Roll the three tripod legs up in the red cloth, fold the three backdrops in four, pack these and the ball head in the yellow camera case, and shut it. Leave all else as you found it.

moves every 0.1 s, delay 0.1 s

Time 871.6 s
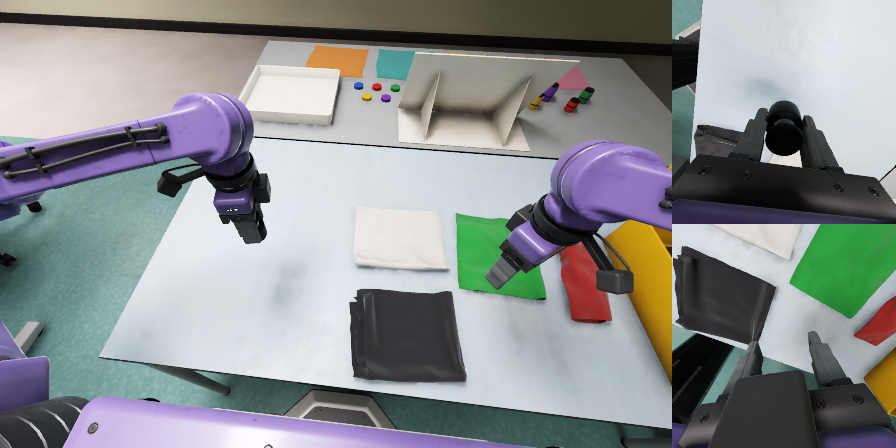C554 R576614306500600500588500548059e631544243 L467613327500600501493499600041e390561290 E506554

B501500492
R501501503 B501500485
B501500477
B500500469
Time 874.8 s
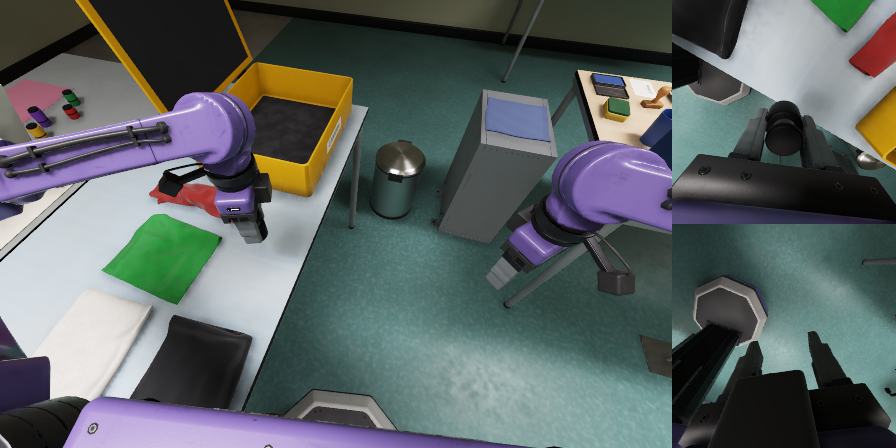C554 R576615305500600500588501548059e631544243 L467613326500600500493500600041e391561291 E506554

B500500477
B500500485
R499500501 L498499499 B500500492
B503500498
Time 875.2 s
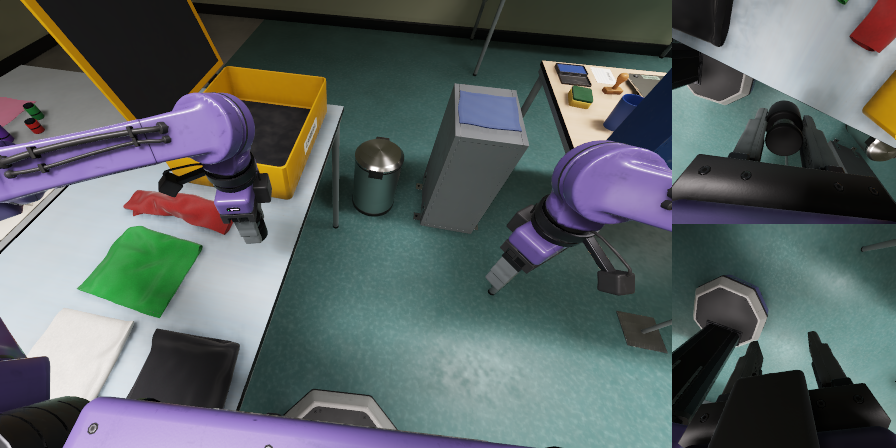C554 R576614305500600500588501548059e631544243 L467613327500600500493500600041e391561291 E506554

B509500501
L500500501 B518500501
B527500500
B536500500
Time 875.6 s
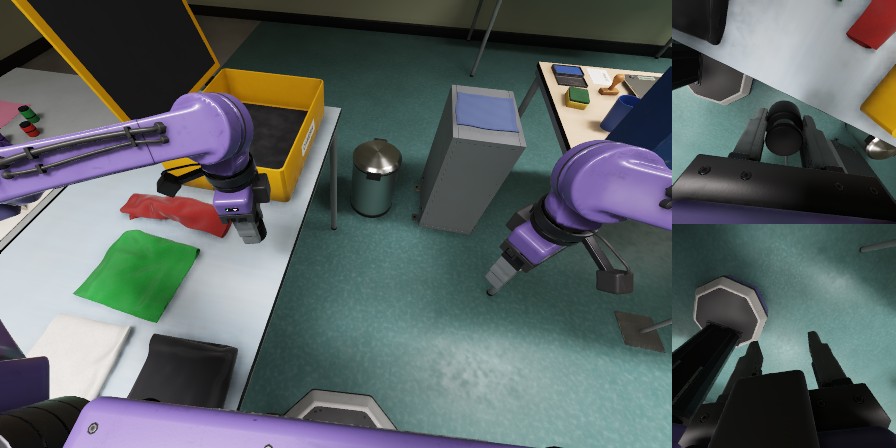C554 R576614306500600500588500548059e631544245 L467613327500600501493499600041e391561292 E506554

B544500500
B551500500
B557500500
B563500500
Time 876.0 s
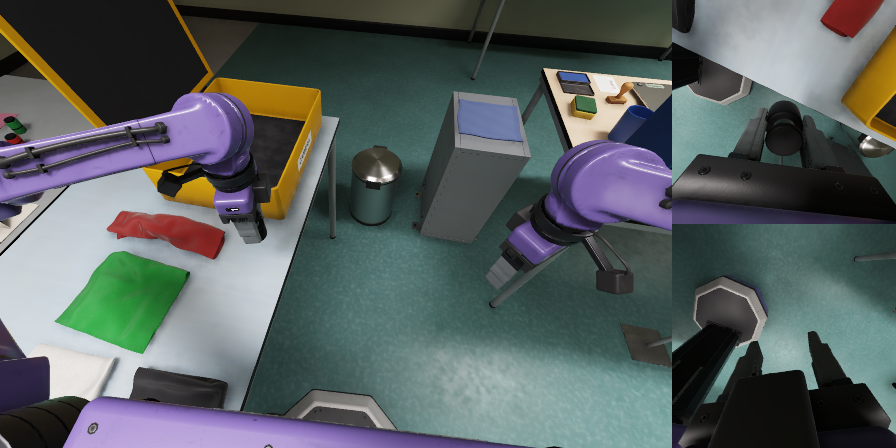C554 R576614305500600500588500548059e631544244 L467613327500600500493500600041e391561291 E506554

R500500501 B568500500
B572500500
B574500500
B575500500
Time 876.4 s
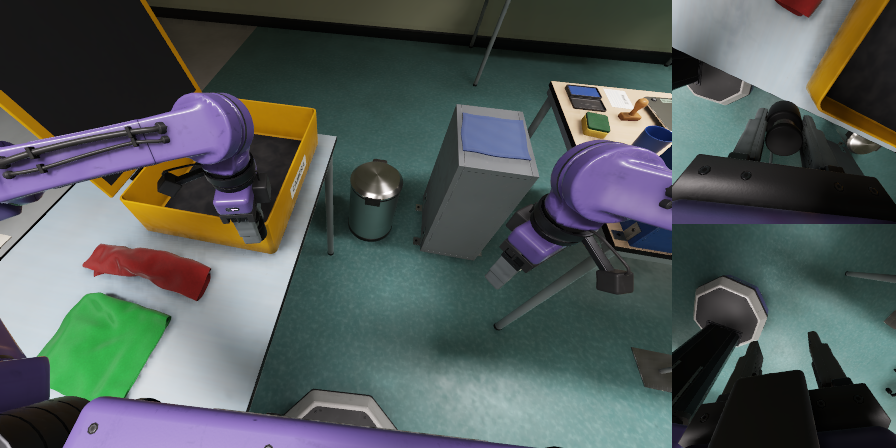C554 R576614305500600500588500548059e631544244 L467613326500600500493500600041e391561291 E506554

B575500500
B574500500
B572500499
B569500499
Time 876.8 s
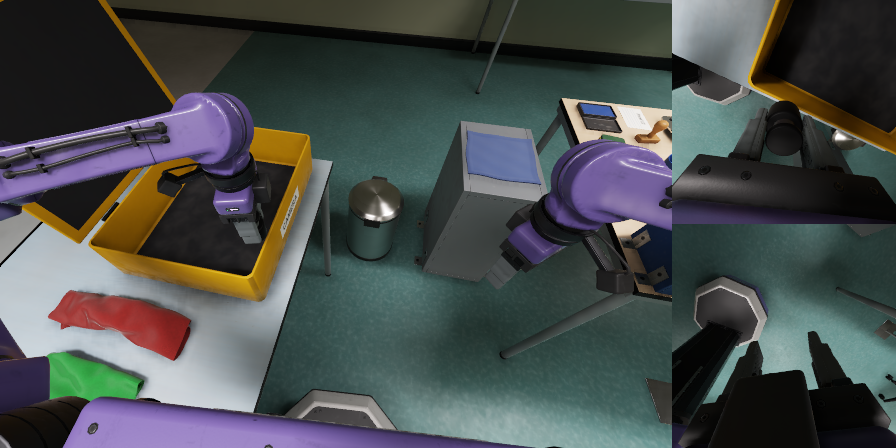C554 R576614305500600500588501548059e631544244 L467613326500600500493500600041e391561291 E506554

B565500500
B560500500
B553500500
B546500500
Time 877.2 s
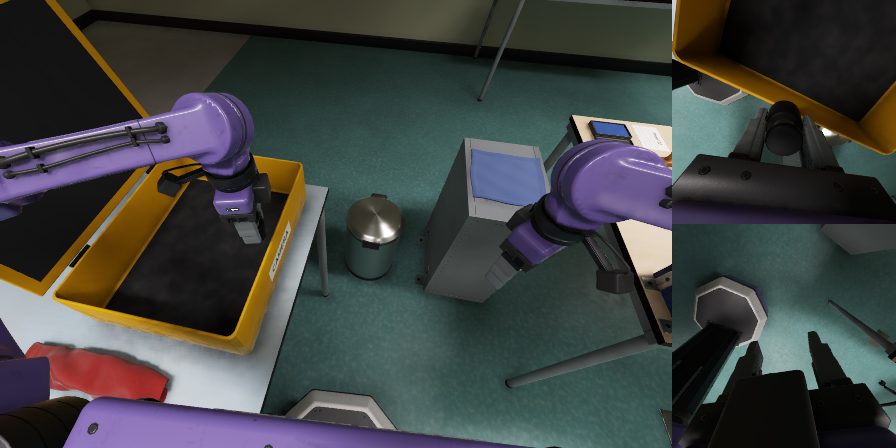C554 R576614305500600499588501548059e631544246 L467613326500600500493500600041e391561293 E506554

B539500500
B531500500
B522500500
B513500500
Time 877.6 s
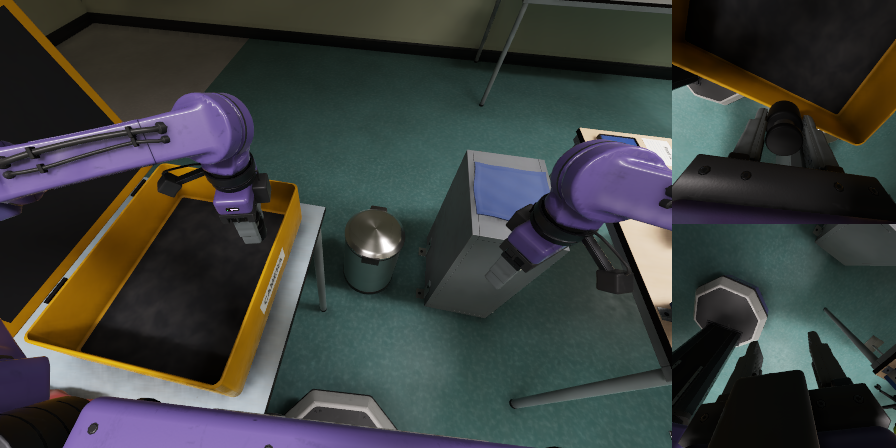C554 R576615305500600499588501548059e631544243 L467613326500600500493500600041e391561290 E506554

B505500501
B500500506
B499500515
B499500525
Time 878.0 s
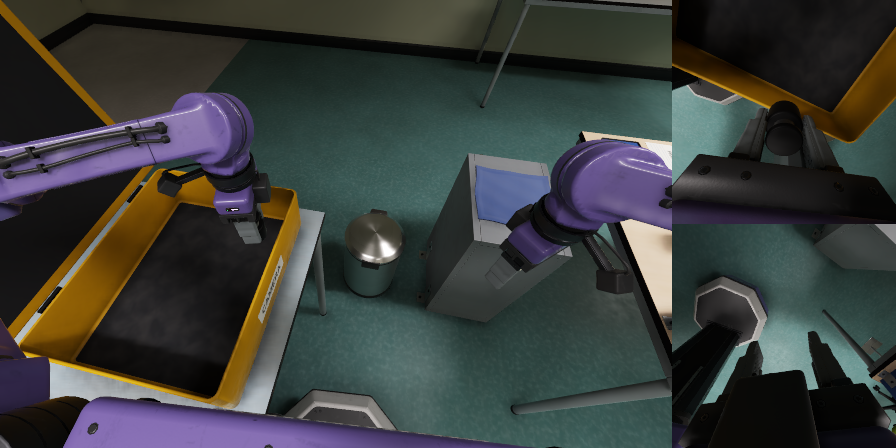C554 R576614305500600499588501548059e630544244 L467613326500600500493500600041e390561291 E506554

R499500501500499500500 L499500501 B500500535
L498500500 B500500544
R499500500 L498499499500499500500 B500500552
R499500500 B500500559
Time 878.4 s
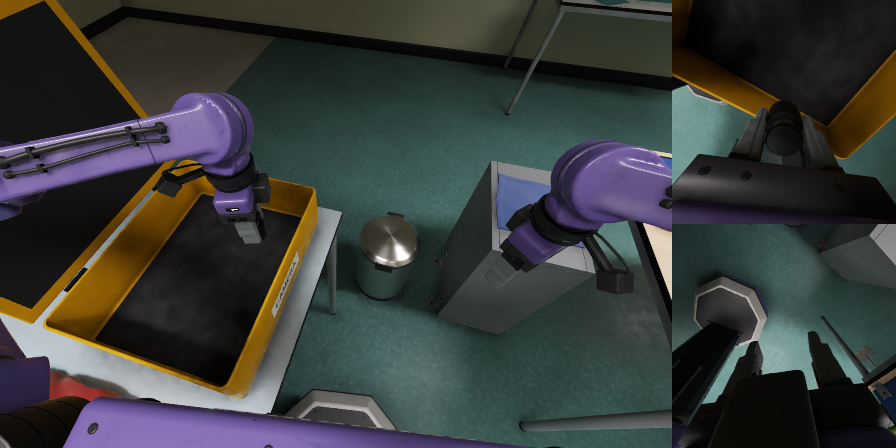C554 R575614305500600500588501548059e630544244 L467613326500600500493500600041e390561291 E506554

B500500565
B500500572
B500500577
B500500581
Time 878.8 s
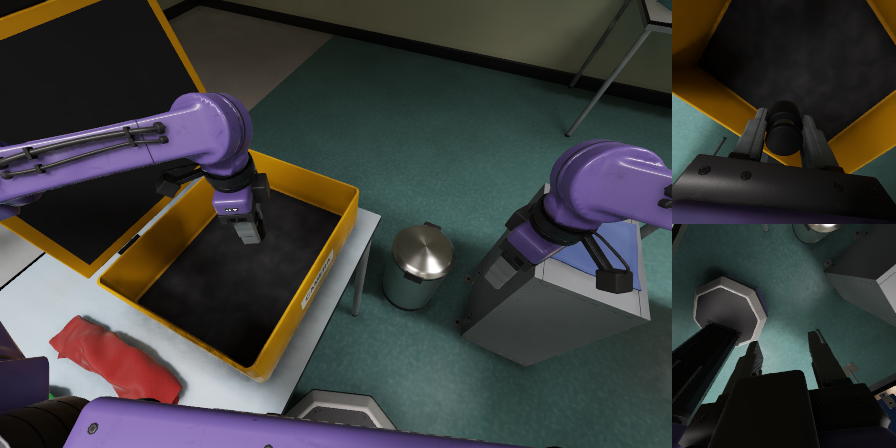C554 R575614305500600500587501548059e630544244 L466613326500600500492500600041e390561291 E506554

B500500584
B500500586
R499500500 B500500588
B500500588
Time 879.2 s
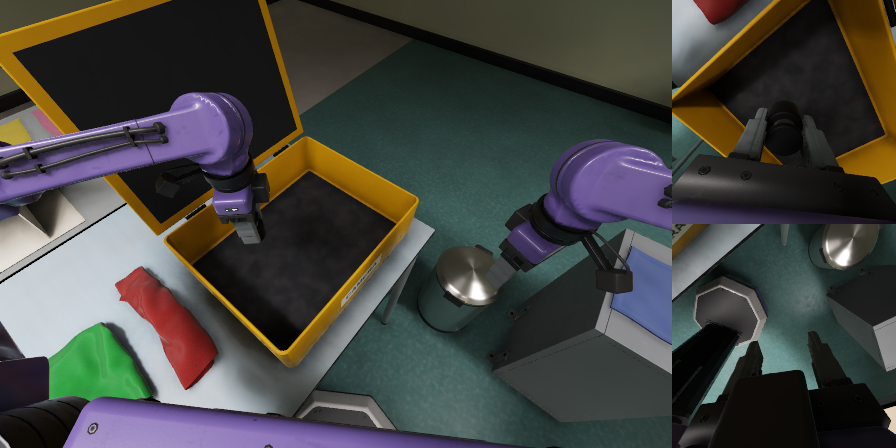C554 R575614305500600500588501548059e630544244 L466613326500600500492500600041e390561291 E506554

B500500587
B500500585
B500500582
B500500578
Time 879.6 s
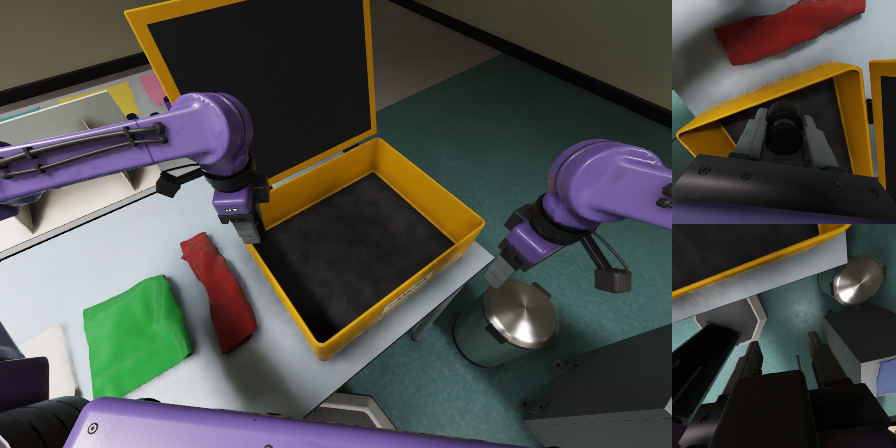C554 R575615306500600500587501548059e630544244 L466613326500600500492500600041e390561290 E506554

B500500572
B500500566
R501499499 B500500560
B500500553
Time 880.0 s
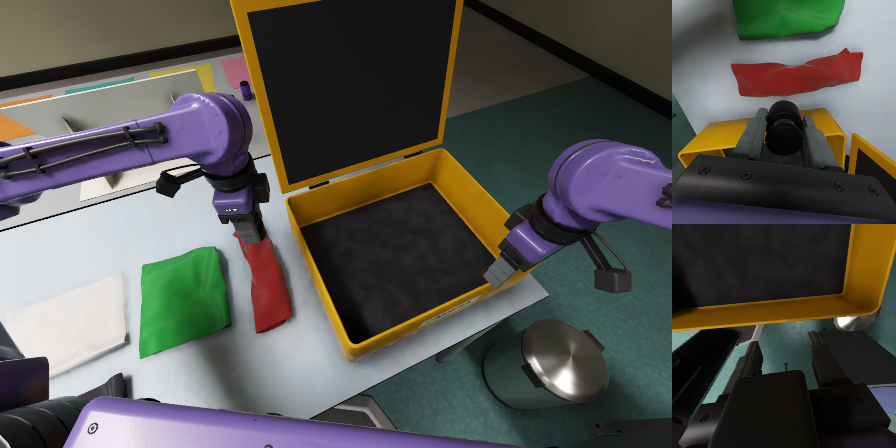C554 R575615306500600500588501548059e630544244 L466613326500600500492500600041e390561291 E506554

B500500544
R501500499 B500500535
L501500500 B500500526
B500500518
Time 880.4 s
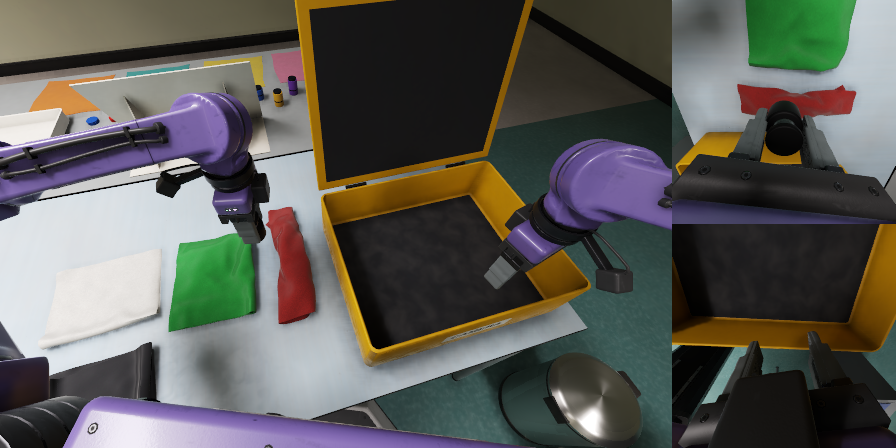C554 R575614305500600500588501548059e631544244 L466613326500600500492500600041e390561291 E506554

R501500499 L502500500
hold
L501499500
hold
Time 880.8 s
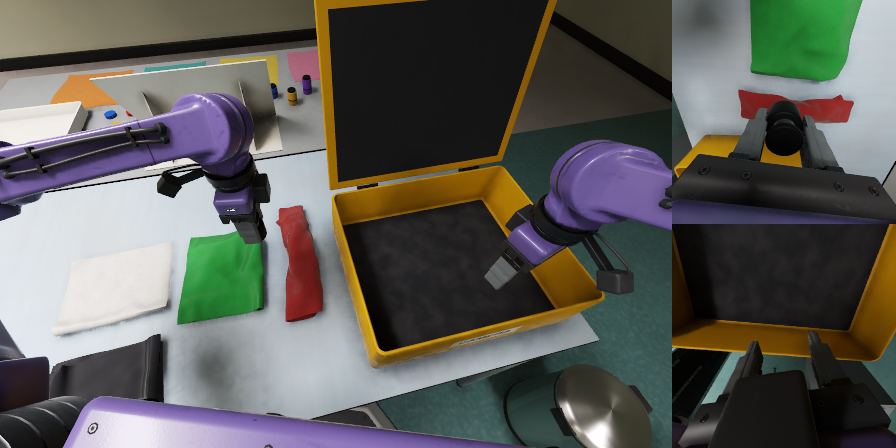C554 R576614305500600500587500548059e631544244 L467613326500600500492500600041e391561291 E506554

hold
hold
L504500498500499500500
L511500496
L522500492500497500500
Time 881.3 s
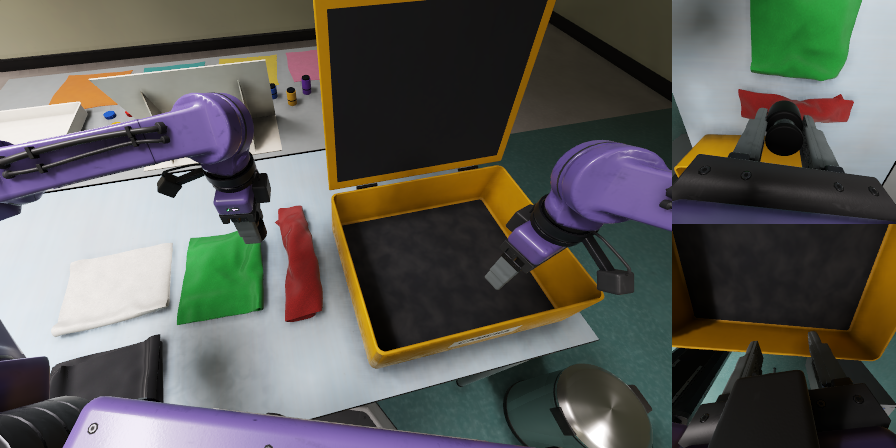C554 R576614305500600500587501548059e631544244 L467613326500600500492500600041e391561291 E506554

L532500488500495500500
L542500484500493500500e528489522
L549501481500493500500e534489525
L553502479500492500500e540488526
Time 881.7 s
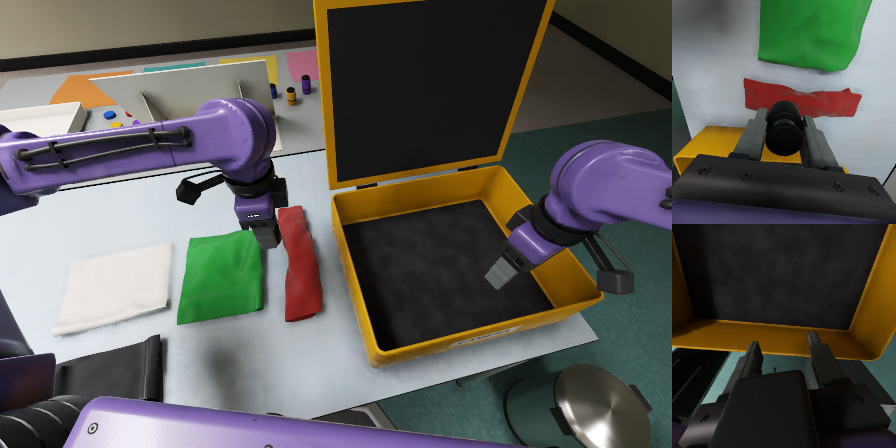C554 R576614305500600500588500548059e631544244 L474613324500600500488500599041e396558296 E506554

L553503478500492499500e543488524
L553503478500491499500e545488522
L552504478500492499500e546488519
L553505477500494499500e549491518
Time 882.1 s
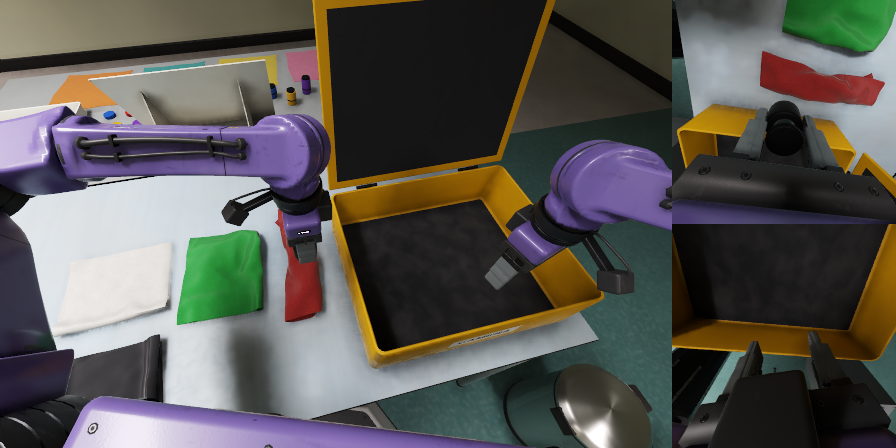C554 R576614305500600500588500548059e631544244 L493614316500600500478500598041e410554304 E506554

L554508476500496499500e552494516
L557512474500499499500e557499515
L558516473500501499500e560501512
L554520474500503499500e556508510
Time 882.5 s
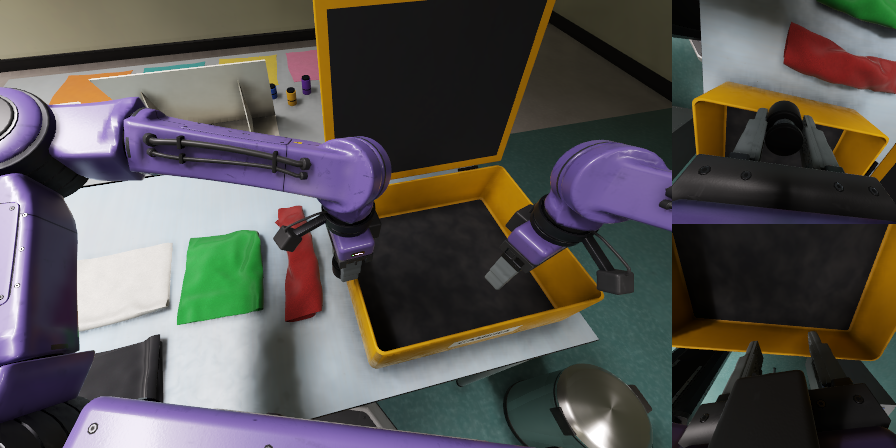C554 R576614305500600500588500548059e631544244 L510617309500600500473500596041e427551310 E506554

L546524477
L532527484500502499500
L518529491
L508532496
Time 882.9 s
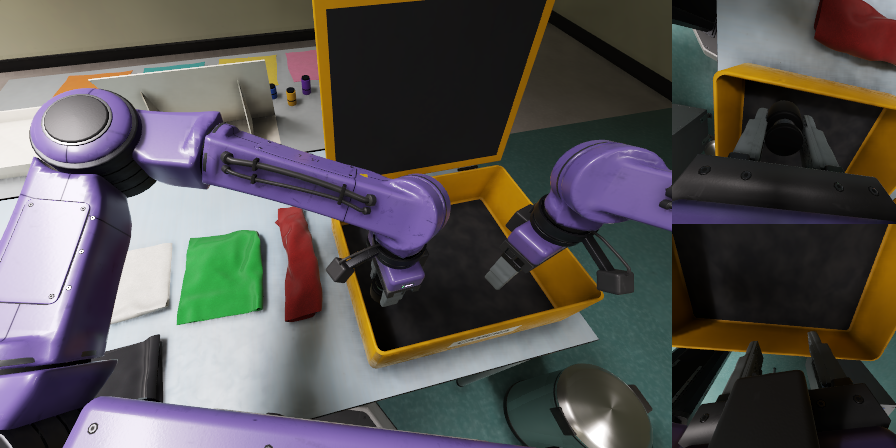C554 R575614305500600500588500548059e630544244 L526624301500600500475500597041e444554312 E506554

L504535498500501499500e506523505
L502539499e505526505
L501541499e506527504
L501542499500500500500e506525503
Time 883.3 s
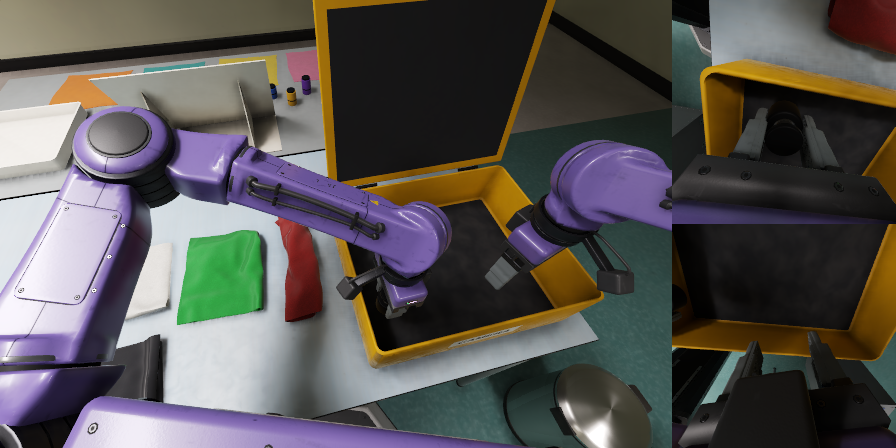C554 R576614305500600500588500548059e631544244 L528634300500600500476500597041e448561314 E506554

L500539499e506523502
L500530499e506518501
L500521500e502514501
L500511500e502506500
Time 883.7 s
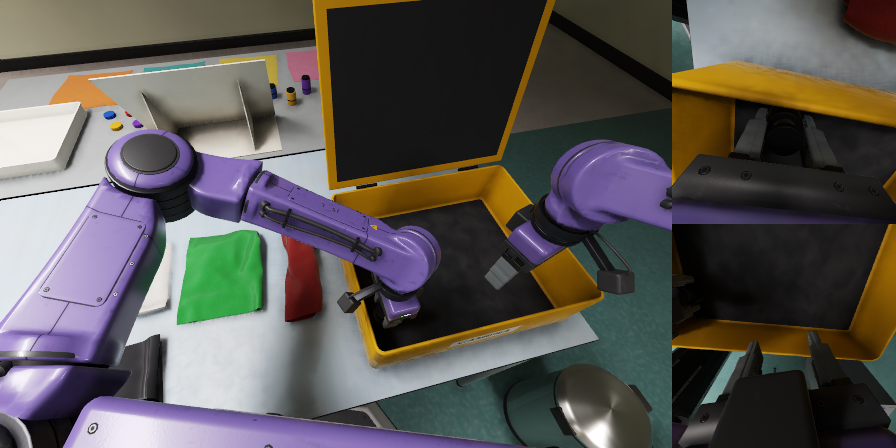C554 R576614305500600500588501548059e631544244 L528648300500600500476500597041e450568314 E506554

Le501503500
hold
hold
hold
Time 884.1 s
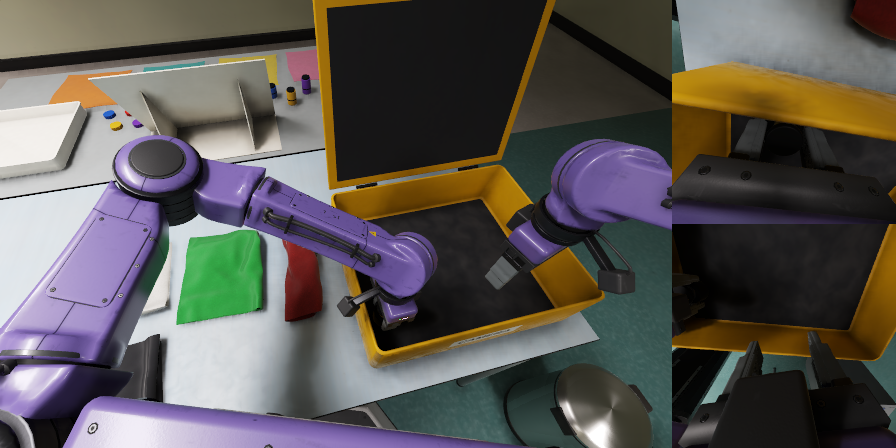C554 R576614305500600500588501548059e631544244 L528651300500600500476500597041e450570315 E506554

hold
L500501500
L500502500
L500504500
L500505500
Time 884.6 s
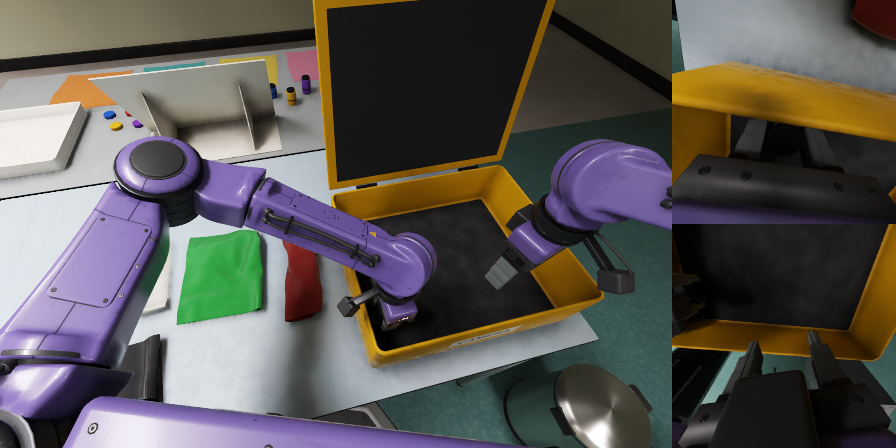C554 R576614305500600500587501548059e631544244 L528652300500600500476500597041e450570315 E506554

L500505500
L500505500
L500505500
L499505500
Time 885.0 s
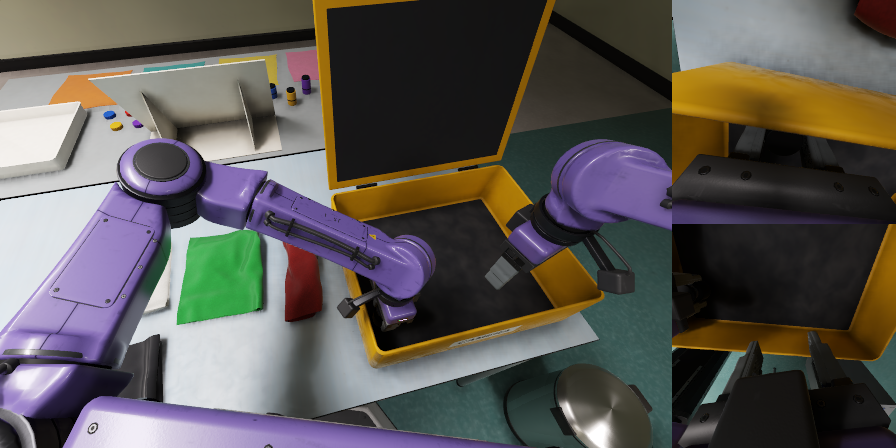C554 R576614305500600500587501548059e631544244 L528653300500600500476500597041e450571315 E506554

L499505500
L500505500
L500506500
L500506500
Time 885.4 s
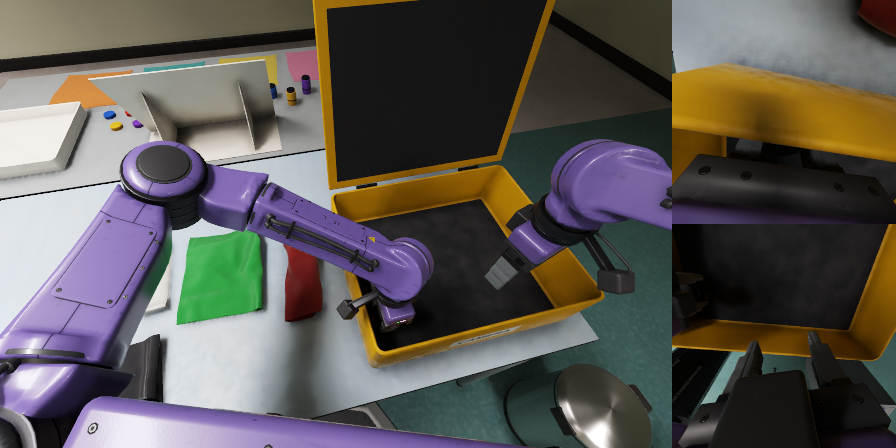C554 R576614305500600500587501548059e631544244 L528655300500600500476500597041e450572315 E506554

L500505500
L500499500
hold
hold
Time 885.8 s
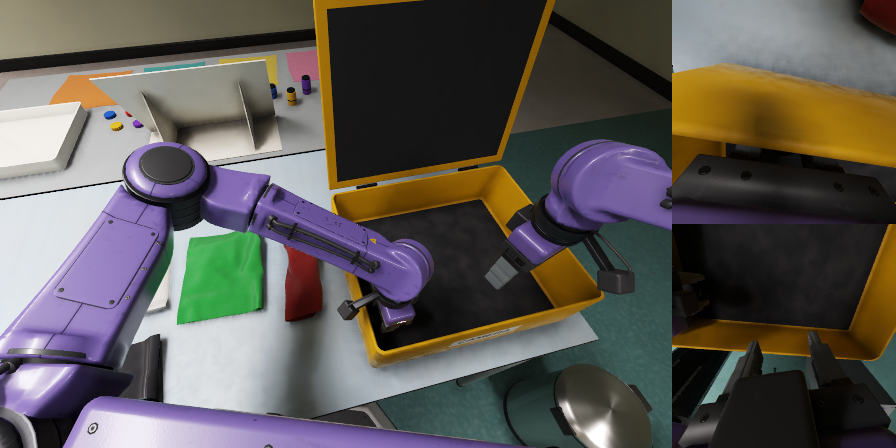C554 R576614305500600500588500548059e631544244 L529656300500600500476500597041e451572315 E506554

hold
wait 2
L499500500500500500490
hold
hold
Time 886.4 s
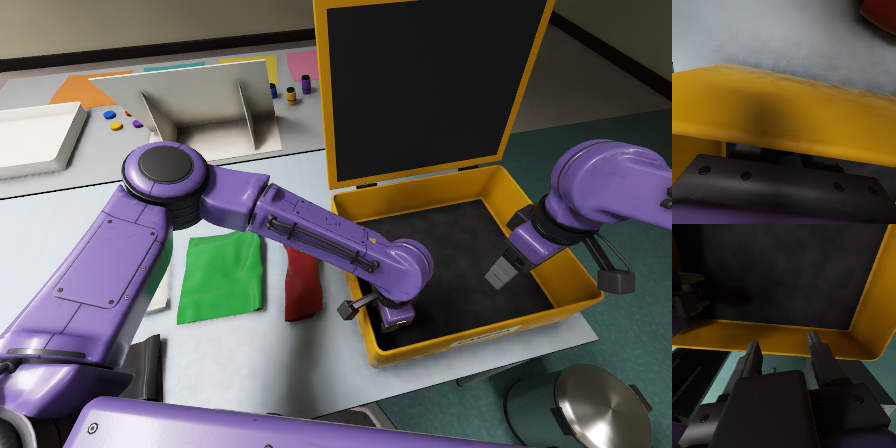C554 R576614305500600500588501548059e631544244 L528656300500600500476500597041e451572315 E506554

hold
L500500500500500501511
hold
L500499500500500501518
L499497499
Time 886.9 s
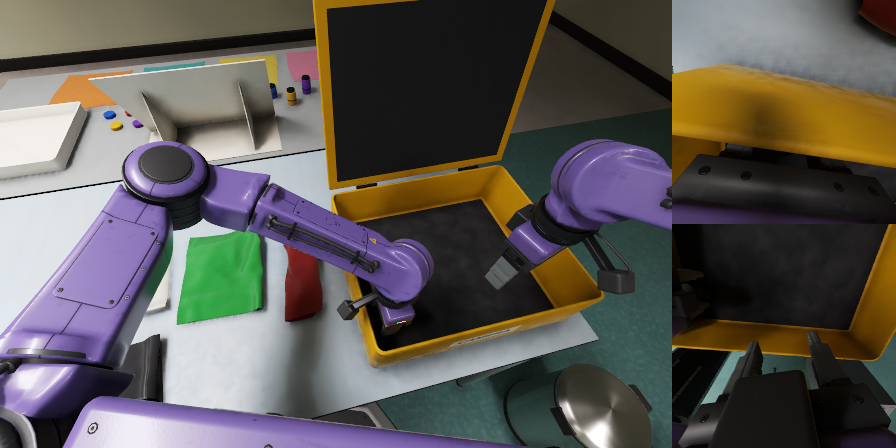C554 R576614305500600500588501548059e631544244 L528656300500600500476500597052e451572315 E506554

L499493499
L499481500
L500468501e495481499
L500452501e493473498
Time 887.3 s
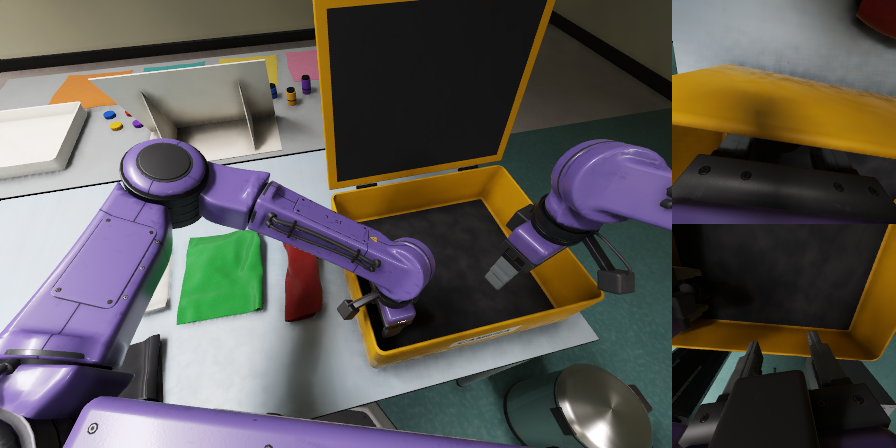C554 R576614305500600500587501548059e631544244 L528654300499600500476500597061e451570314 E506554

L500441500e489468497
L499442500
L499452500
L499469499
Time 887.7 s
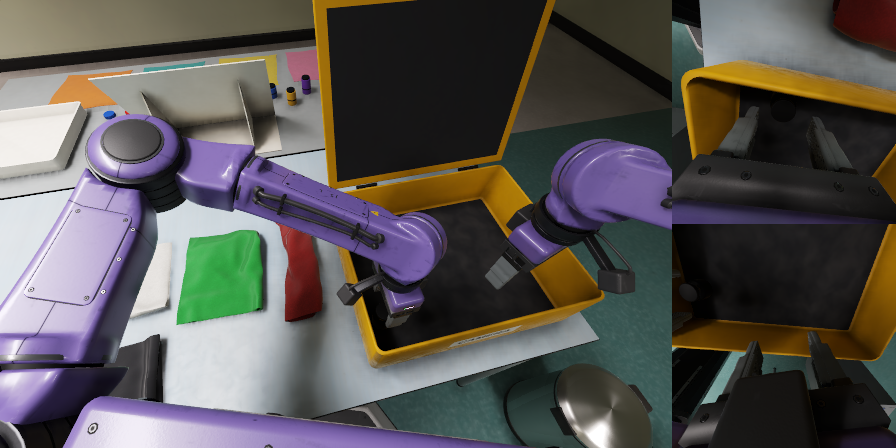C554 R576614305500600500588501548059e631544244 L528637300500600500476500597061e448561314 E506554

hold
hold
hold
hold
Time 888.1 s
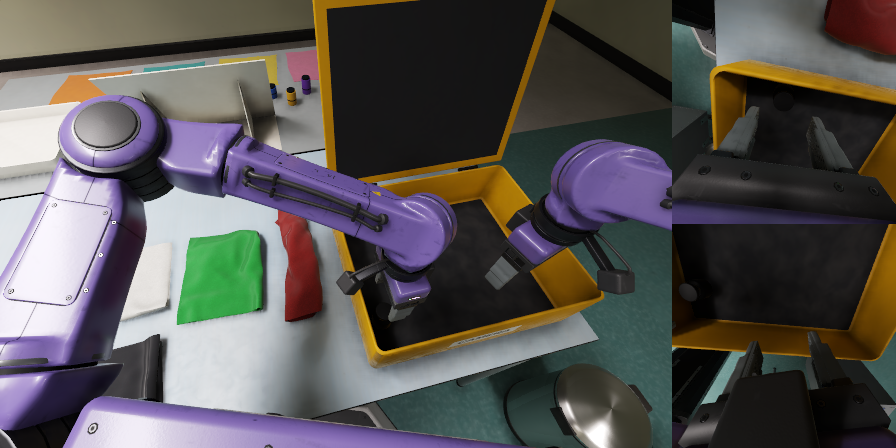C554 R576614305500600500587501548059e631544244 L528629300499600500476500597061e447556313 E506554

R497500501 L497498502500502500500
R495500504500501500504 L492496503500504500500
R489500508500503500500 L483491506500508499500e480503501
R483500512500504500503 L475487508500511499503
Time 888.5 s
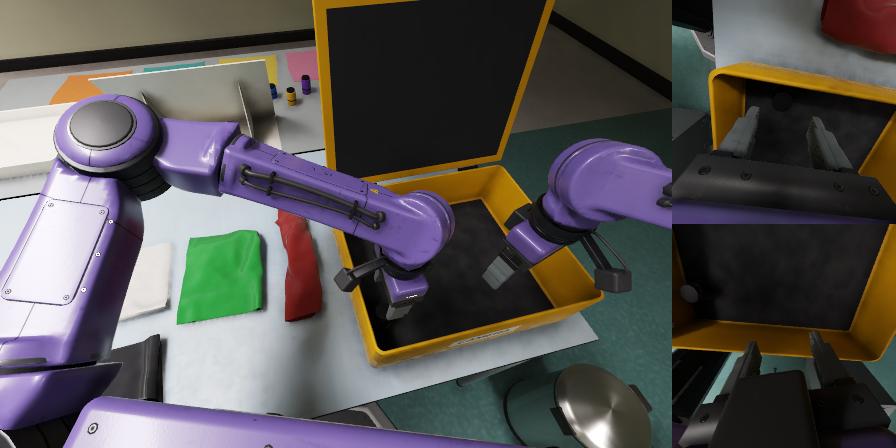C554 R575614306500600500588501548063e630543244 L526629301499600500479500598061e446555313 E506554

R477500515500506500500 L466482511500515500500
R474499518500506500504 L461480514500518500500
R472499518500507500500 L459479515500520500500e455502494
R472499519501507500503 L460481516500521500500
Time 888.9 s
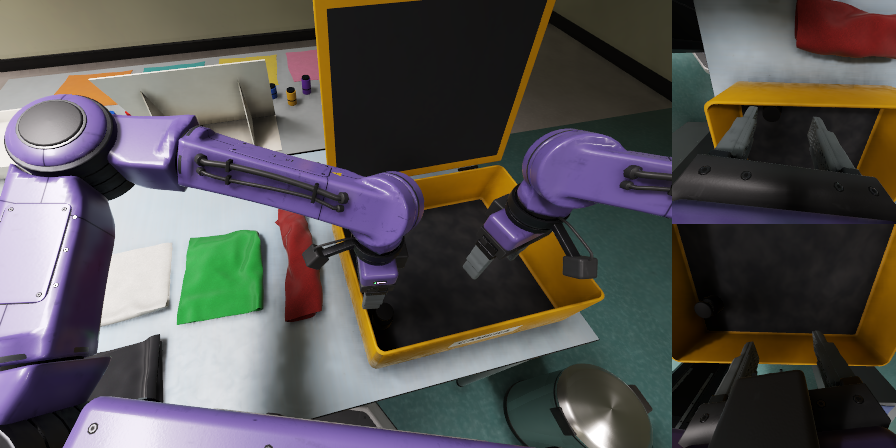C554 R568614311500600499591500542070e625537251 L516623304500600500496500600064e435555312 E506554

R471500519501507500500 L460484516499521501500
R471500518501507500503e476489527 L461487517500520501500
R471500518500507500500 L463491518500520501500
R471500517500507500500 L465495519500520500500e466513489
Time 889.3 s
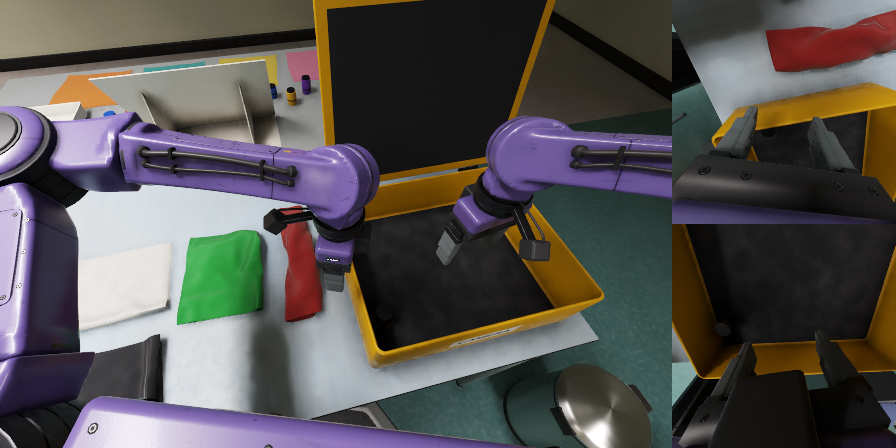C554 R559614317501600500594500535076e616531261 L503618310500600500519500598064e421557309 E506554

R472501517500507500500 L467498519500521500500e468516489
R472501517501508501504 L467500520500521500503e472517489
R472502517501508501500 L467500520500521501500e472514488
R472502516501508501500 L468500521500520501500e475513488
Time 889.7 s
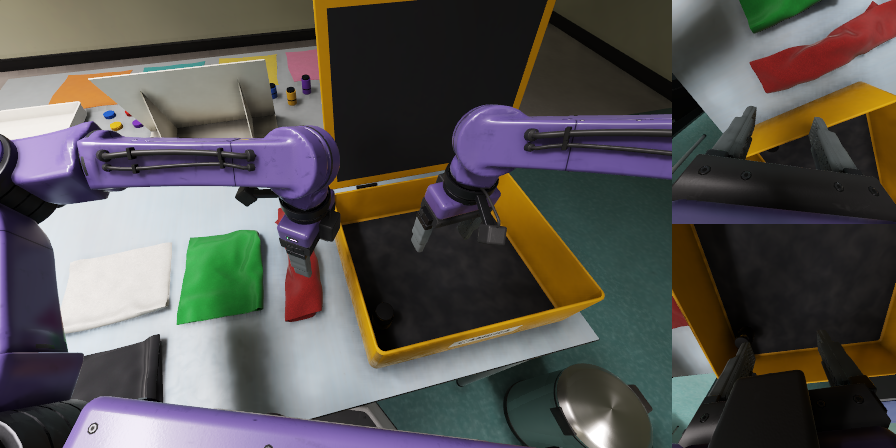C554 R549614322501600500596500527080e608529269 L493617316501600500541500591067e410561306 E506554

R472503516500508500500 L469500521500520501500
R472504516500507500505 L469500522500520500500
R472505516500507500500 L470501522500520500500
R472505515501507501500 L470500522500520500500
